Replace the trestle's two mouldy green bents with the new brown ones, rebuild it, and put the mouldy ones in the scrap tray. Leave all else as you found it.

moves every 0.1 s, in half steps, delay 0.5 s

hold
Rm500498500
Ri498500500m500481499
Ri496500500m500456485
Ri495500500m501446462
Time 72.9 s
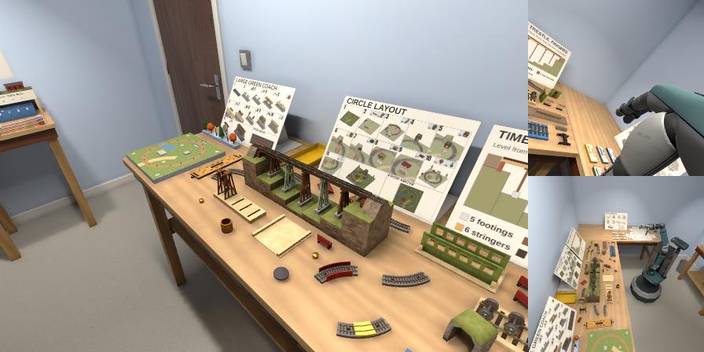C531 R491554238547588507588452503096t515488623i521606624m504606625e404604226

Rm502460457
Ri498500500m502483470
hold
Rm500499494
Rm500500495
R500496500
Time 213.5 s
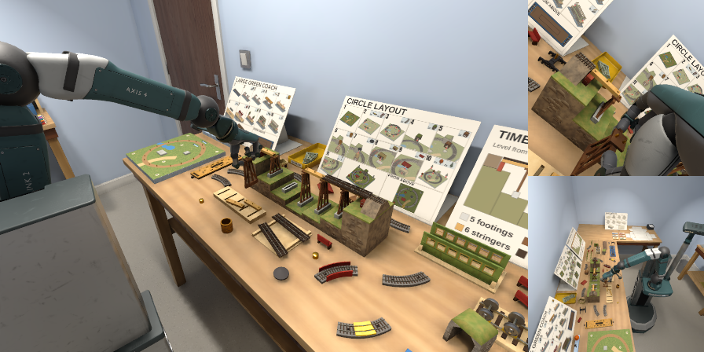C531 R485603436504600505577493563017t517524606i517568608m507545563e400517360

hold
hold
hold
hold
hold
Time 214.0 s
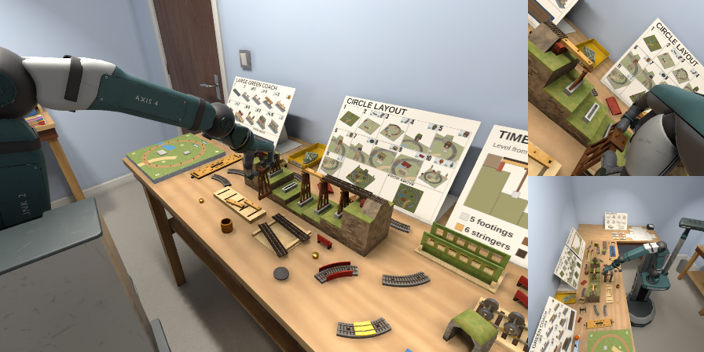C531 R492603424504600505577493563017t517524606i517568608m507545563e408517348

R512498515
R528496531
R549496554500498500500t499503499i501493497
R561494569502498500500
R566496576
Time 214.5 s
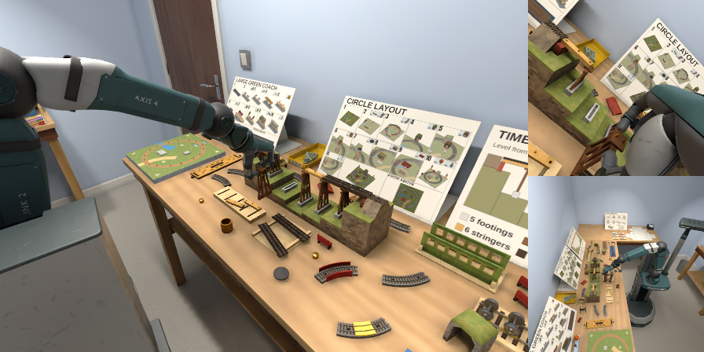C531 R492603424504600505577493563017t517524606i517568608m507545563e407517349

R564498572
R552504558504500498500
R535506540
R517506520
R505504507
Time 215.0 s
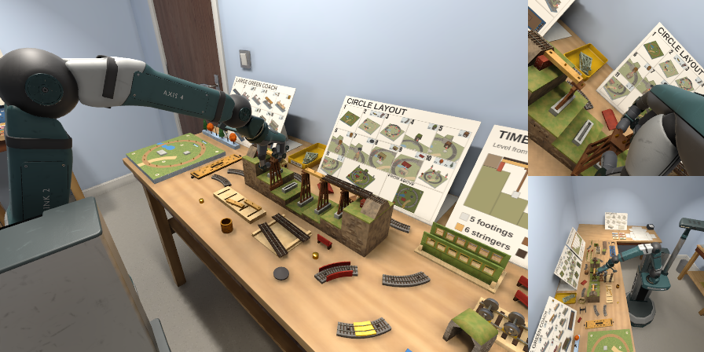C531 R505602438504600505577494564017t517524607i517568608m507545563e420522360

hold
R500502500
hold
hold
R500514500498500502500
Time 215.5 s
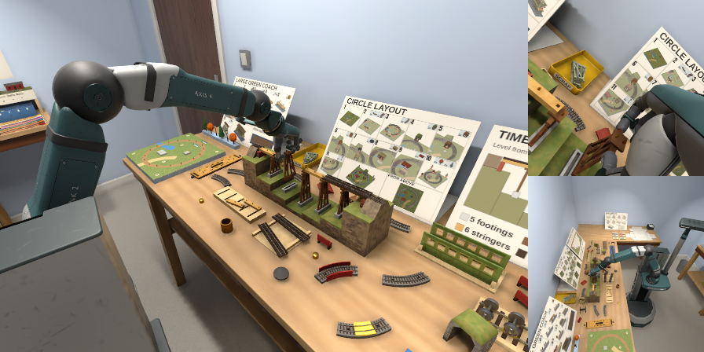C531 R513603448504600507577492564017t517524607i517568608m507545563e427527367

R498528500
R498530502498500502500
R498524500
R500518500
R500514500
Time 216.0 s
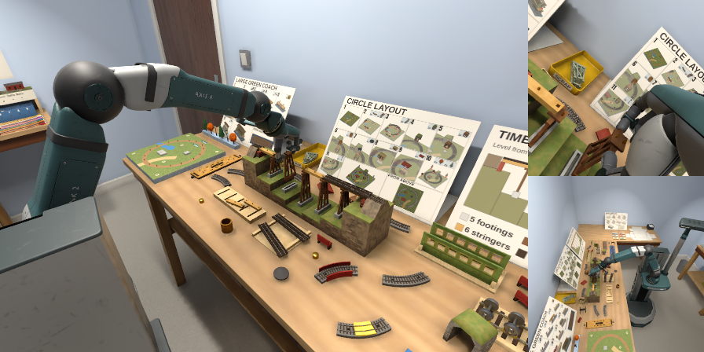C531 R513604448504600507577493564017t517524607i517568608m507545563e428527367

R498508498
R496504497
hold
hold
hold
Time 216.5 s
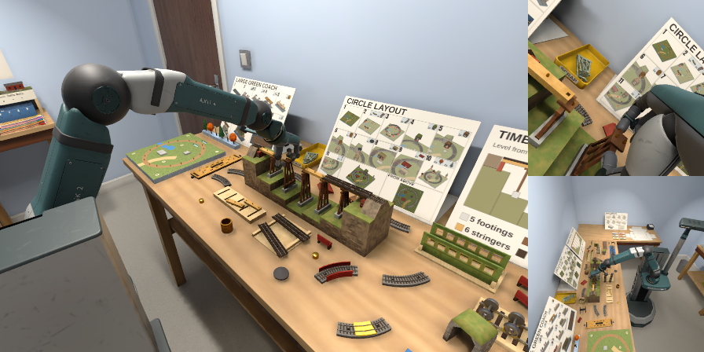C531 R512610448503600506577494564017t517524607i517568608m507545563e429528369

R502502502499500504500
R506504501495502507500
R507506505495502507500
R505506505495500507500
R502506504
R502506504
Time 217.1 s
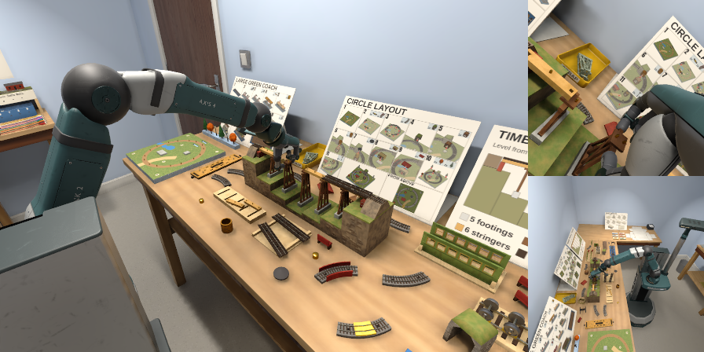C531 R512611448503600506577494564017t517524607i517568608m507545563e429528369

hold
hold
hold
Rt500502500i501496499
R500502500t500500501i500499500
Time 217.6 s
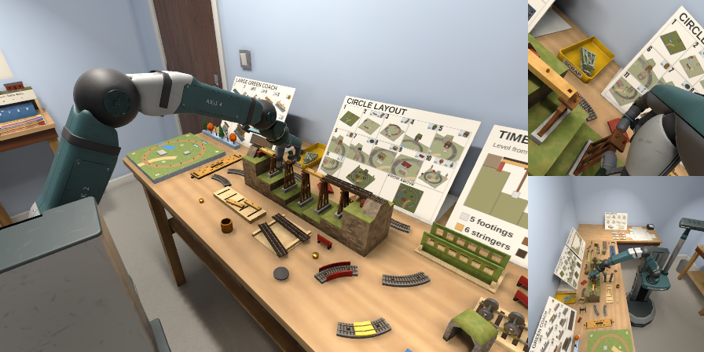C531 R513613449498600502577501564017t517524607i517568608m507545563e432530371

Rt500498500i500502500
Rt499495501i499504500
Rt498493500i499508499m500499503
Rt499495499m500499507
Rt500498499i500504500m500498507
Rm500500506
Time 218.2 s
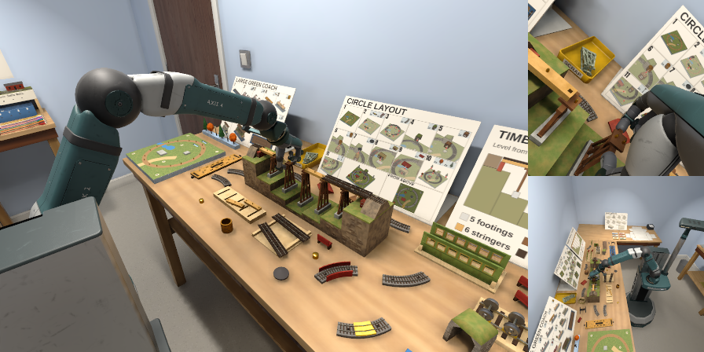C531 R513613449498600502577500564018t517523608i517569608m507545563e432531371

R500498498m500500505
R500496498i500499500
R500488500m500500503
R500478502
R488474500498496500500
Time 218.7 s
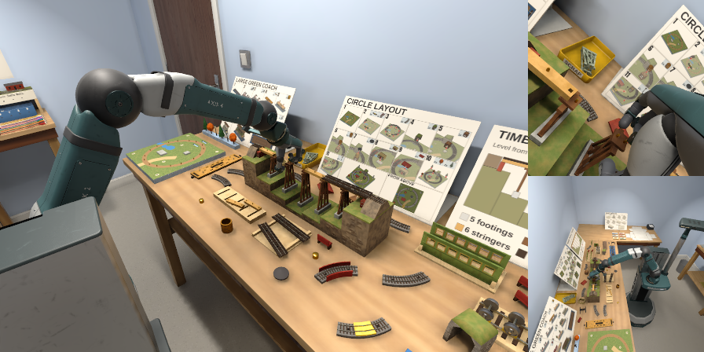C531 R513613449498600502577500564028t516517607i516577608m507543570e432531371

R465476494496490497500
R438492490495484495500
R415516485495482495500
R405538482496482497500
R405552482498484498500
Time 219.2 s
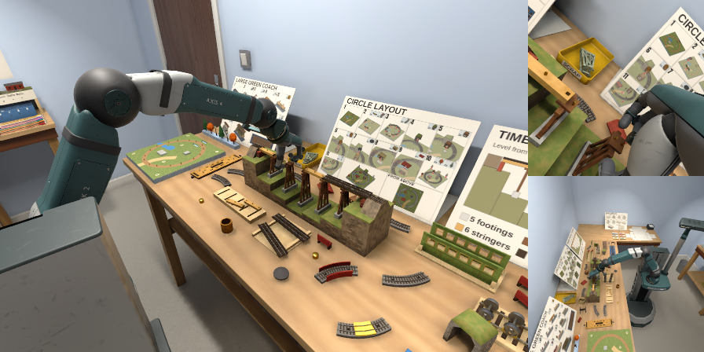C531 R513610449498600502577501564028t516517607i516576608m507543574e431530370

R407562484498486498500
R411568485498486498500
R418568486498486498500
R424568488498486500500
R436558490498488500500
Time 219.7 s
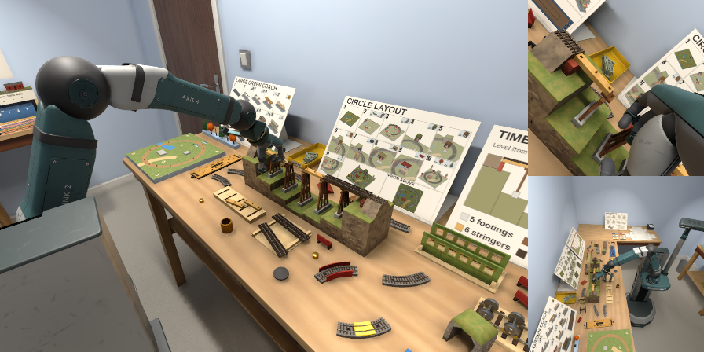C531 R494613444502600498567500574028t516517607i516576608m507543575e419523363

R453546492498490500500
R469528496
R486512500500498500500
hold
hold
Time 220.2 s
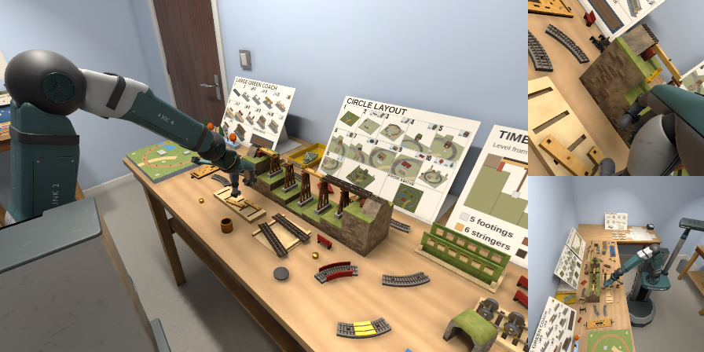C531 R473630440504600497557500582028t516517607i516576608m507543575e415521363

hold
R500512500t501506500i501495500
R502522500
R502518500i500495500
Rt500502499i500495500
Ri500495500
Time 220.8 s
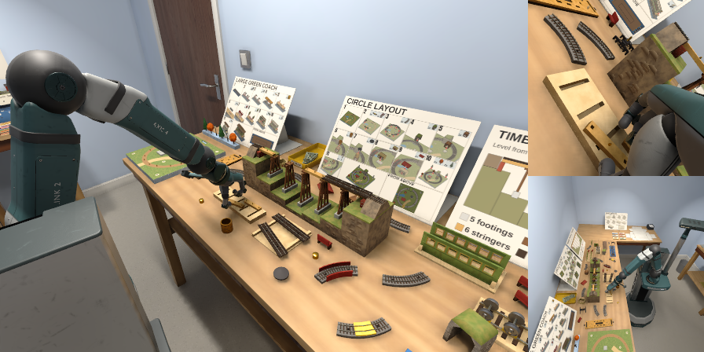C531 R468635439505600497554500584028t516517607i516576608m507543575e415522363

R500500500t500498500i501495500
Rt500496500i501495500
Ri501495500
Ri500495500
Ri500495500
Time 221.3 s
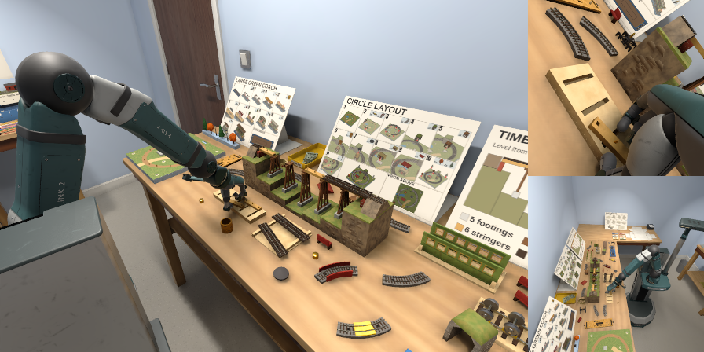C531 R468638439505600497554500584018t517523606i517569608m507543575e416523365

Ri500495500
Ri501495500
Ri501495500
Ri501495500
Ri500497500
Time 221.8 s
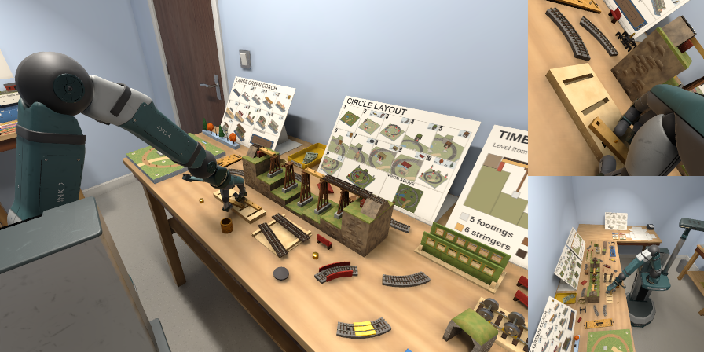C531 R468638439505600497554500584018t517519606i518561608m507543575e416523365

Rt500503500i500498499m500500499
Rt500505500i500498500m499500500
Rt500505500i500498500
Rt500505500
Rt501505500
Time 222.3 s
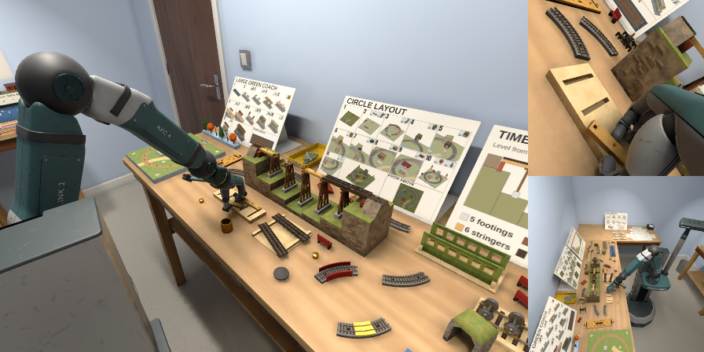C531 R468638439505600497554500584014t517519606i519553608m507543575e416523365

Rt500501500i500498499
Rt500501499i501496497m500500498
Rt500503498i501493496m501500497
Rm501500497
R500498500t500504498m500500497
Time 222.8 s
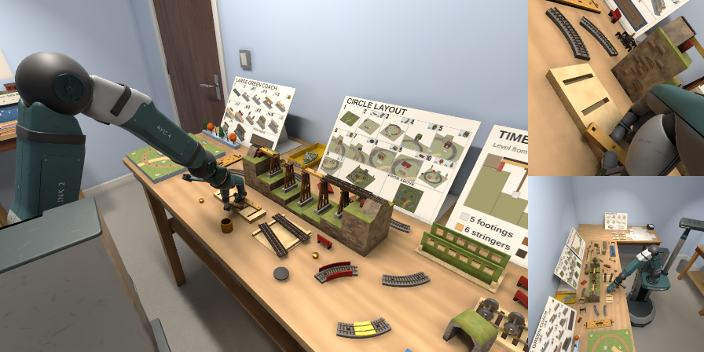C531 R468638439505600497554500584007t517526607i519552608m506543574e416523365

R500494500m500500497
R500488500m500500497
R500478500m500500497
R504470499
R516462502500502500500m500500497
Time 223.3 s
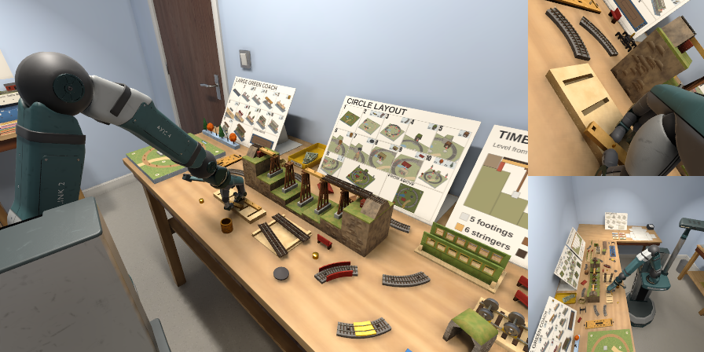C531 R468638439505600497554500584006t517527607i519552608m507543571e416522365

R533454502500506500500
R553446503500510500500m500500497
R571440503500512500500
R583442503500514500500
R589446503500514500500m500501499
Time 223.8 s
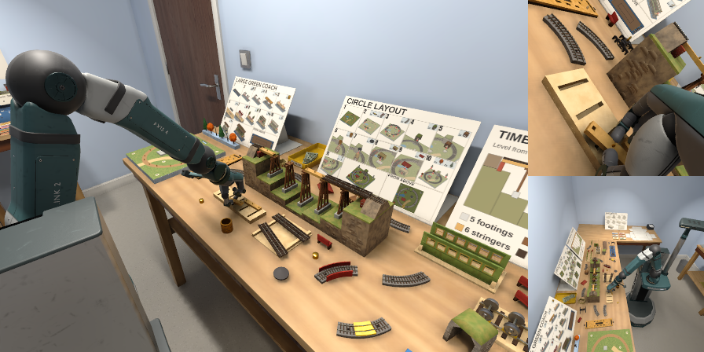C531 R469633439505600497554500584005t517527607i519552609m507543567e414521362

R591452502500514500500
R593454502500514500500
R595458502500512500500
R593462502500512500500
R589468503502512500500
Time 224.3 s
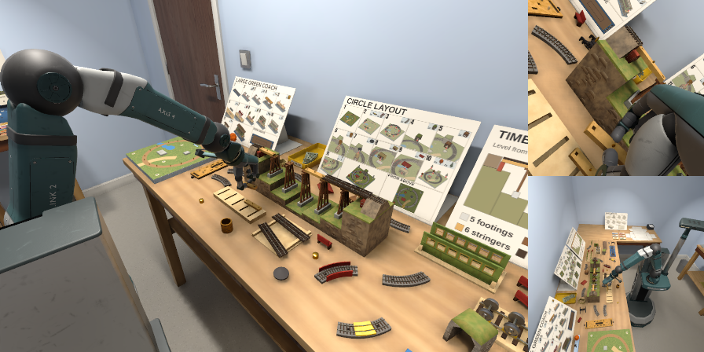C531 R485619440504600497563500578006t517527607i519552609m507543563e417522361

R577474502502510498500
R559482500502506498500
R538490499500504498500
R518496500
R506500499
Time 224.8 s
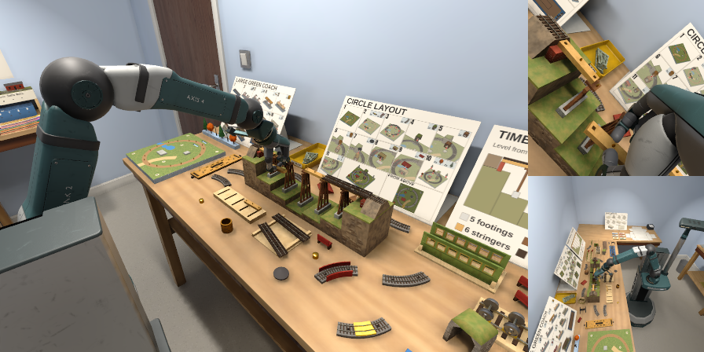C531 R509608442502600496571501570006t517527607i519552609m507544563e428527366

hold
hold
R500506500502504502500
R502512500504506501500
R502514500502504502500
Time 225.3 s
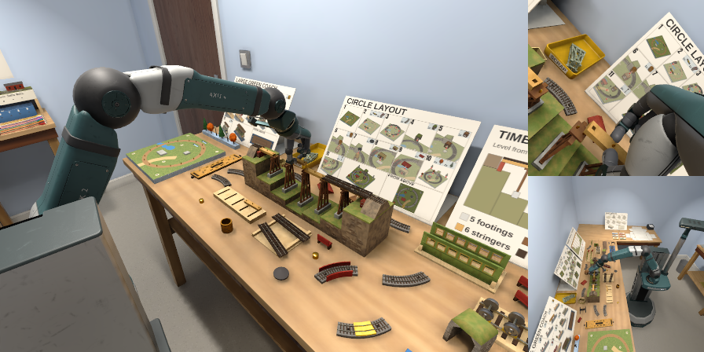C531 R520604443503600496574500567006t517527607i519552609m507544563e433530369

R502512500
R500510500
R500508500
R500508500
R500508500
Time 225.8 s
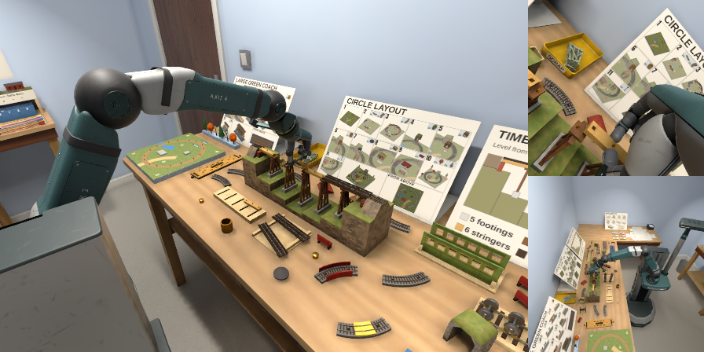C531 R521606443502600498576500565006t517527607i519552609m507544563e433530369

hold
hold
hold
Rt500501499i501496498
Rt500499500i500499500
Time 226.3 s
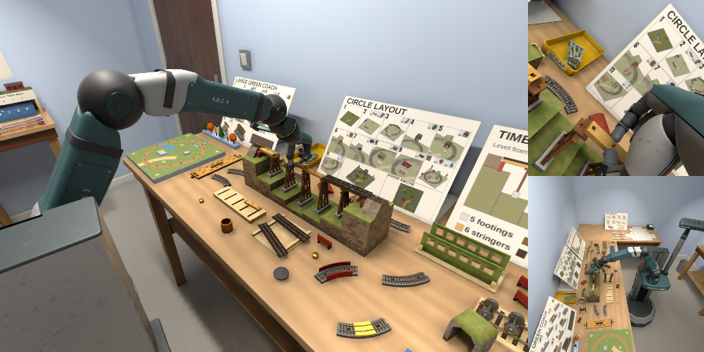C531 R521609443502600498576500565006t517527607i519552609m507544563e434531369

Rt500498500i500502500
Rt499496500i499505500
Rt499491501i498517499m500500502
Rt499491500i498517499m500499506
Rt500498499i499511499m500499508
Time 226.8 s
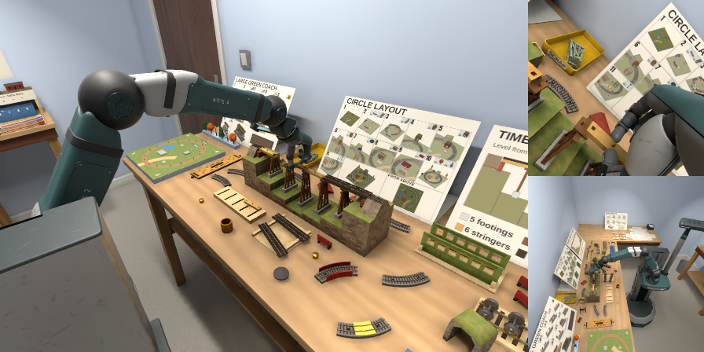C531 R521609443502600498576500565007t517526607i519552609m507544563e434531369

Rt501505499m500499507
Rm500500505
R500496500
R500488500m500501502
R500478500
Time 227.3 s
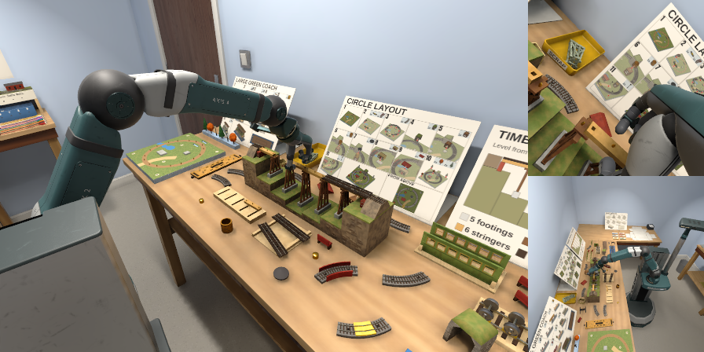C531 R521609443502600498576500565023t516519607i517570608m507543570e434531369

R487474496
R468476490502500502500
R444492485
R423516482502498502500
R413542483500494502500
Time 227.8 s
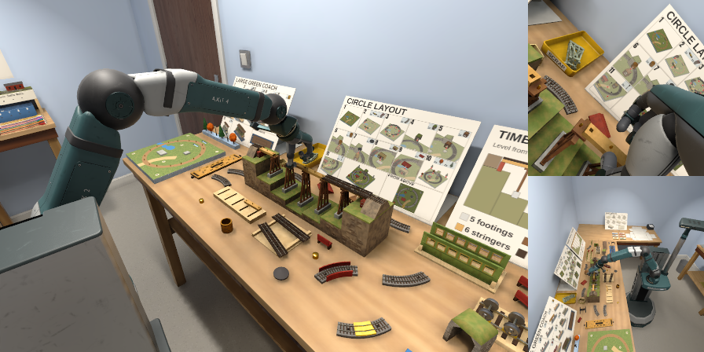C531 R521606443502600498576500565018t517523607i517570608m507544574e434530369

R415558485500494502500
R422570486500494502500
R426578487500494502500
R434580492502496502500
R443580495502496502500
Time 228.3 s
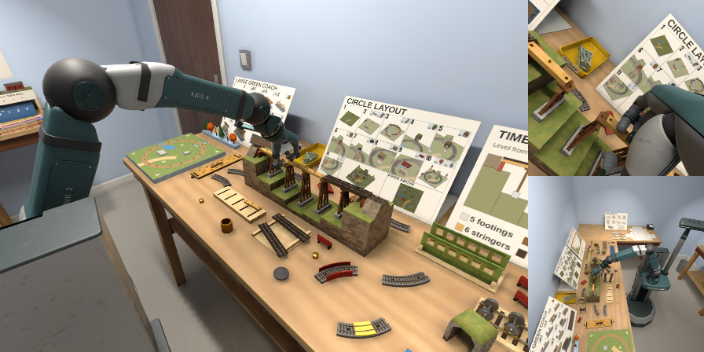C531 R506608438501600500575500566019t517523607i517570608m507544574e423524363

R453568496
R466552498501498504500
R480532501
R492514501
hold
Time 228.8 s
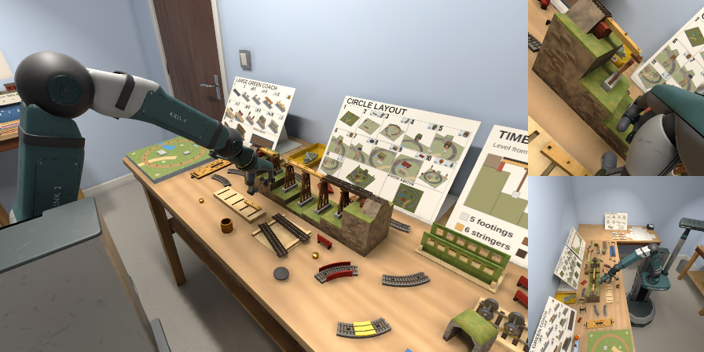C531 R488628435500600501572499570019t517523607i517570608m507544574e419522362

hold
hold
R500512500t500504500i500495500
R498522500
R500518500t500504500i500495500
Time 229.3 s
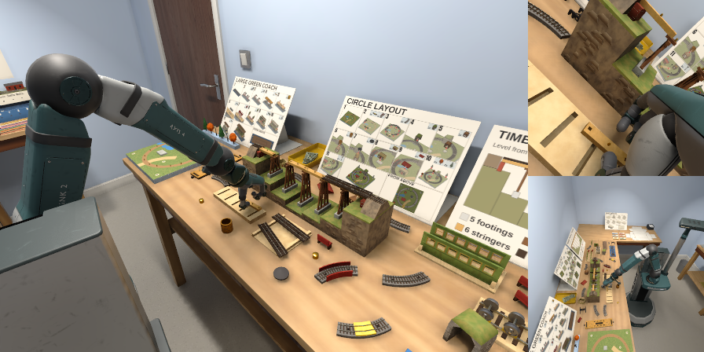C531 R483635435498600501571500570019t517523607i517570608m507544574e420523364

R500506500i501495500
Rt501502500i501495500
Rt501502500i501495500
Rt500503500i500495500
Rt500504500i500495500
Rt500504500i501495500
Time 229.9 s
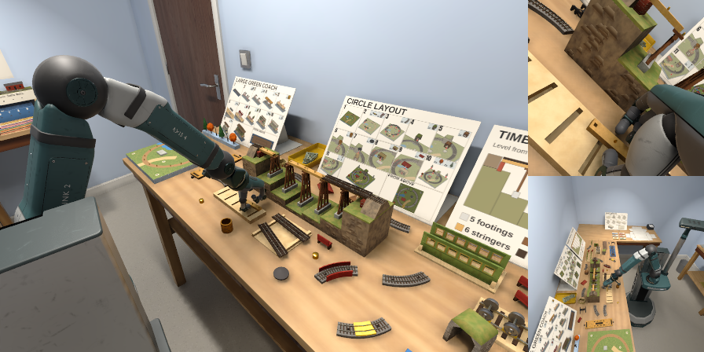C531 R483638435498600501571500570011t517528607i518564608m507544574e422524366

Rt500499499i500499499
Rt500501498i500498498m500500499
Rt501504497i501496497m500500497
Rt501506498i501495498
R500496500t500504498m500500497
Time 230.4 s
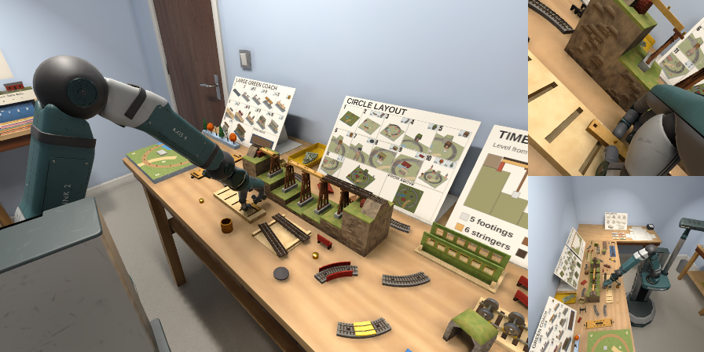C531 R483638435498600501571500570004t518532607i518558608m507544574e422524366

R500490500t500505498i501493497m500500497
R500480500m500500497
R502470502m500500497
R509458507
R518446514500502500500m500500497
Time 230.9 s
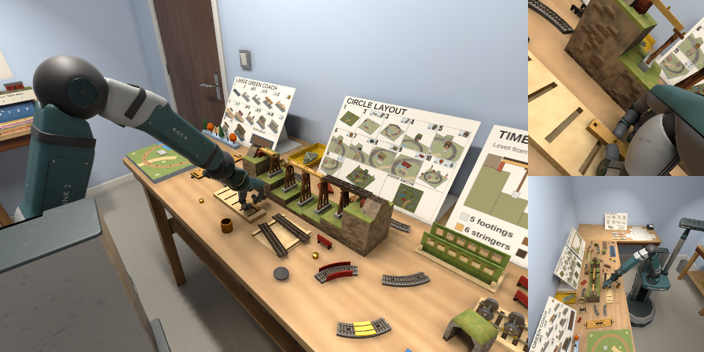C531 R483638435498600501571500570003t518533606i519557608m507544571e422524365

R534430528
R547420538500502500500m500500497
R558418547500504500500
R563424550502504500500
R567434552502504500500m500501499
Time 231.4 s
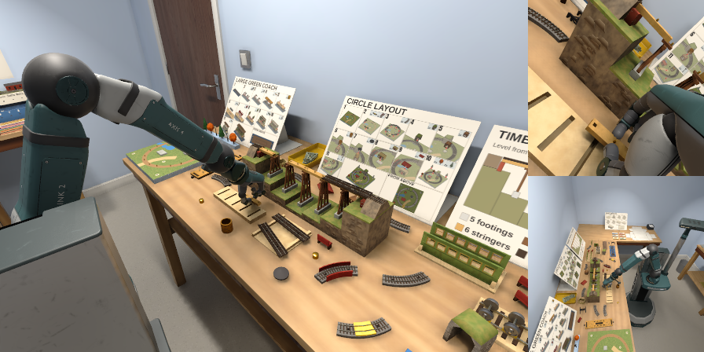C531 R484629436498600501571500570003t518533607i518557608m507544567e419522363

R567446552
R558466541500502500500
R542480529
R520492514502502500500
R507496505
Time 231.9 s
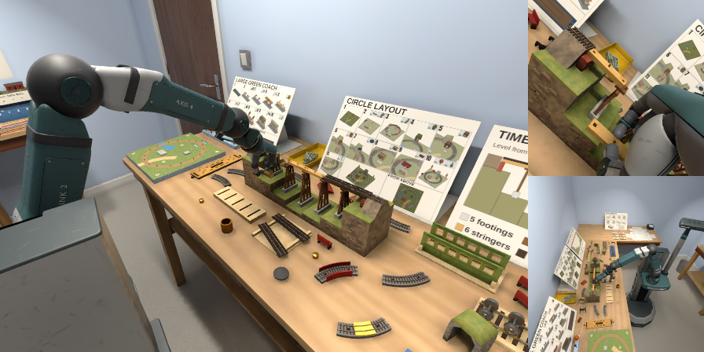C531 R499609449498600502573500568003t518533607i518557608m507544564e423525366

R500500500
hold
R500502500
R500508500500498498500
R502514500
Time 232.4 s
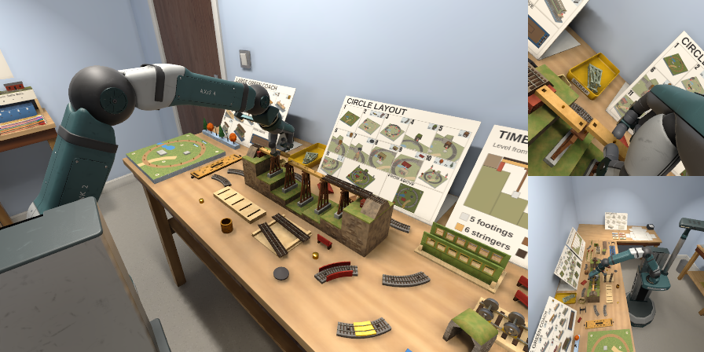C531 R508604455497600502574500567003t518533607i518557608m507545563e429530372

R502514500
R500512502
R500510500
R500508500
R500506500
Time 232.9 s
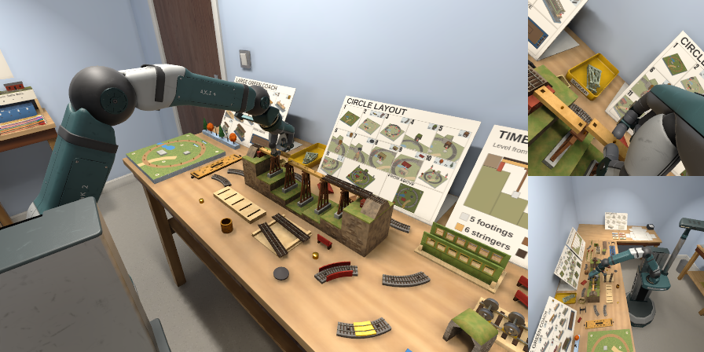C531 R508605455498600502574500567003t518533607i518557608m507545563e430530372

R498506500
hold
hold
R500500500
hold
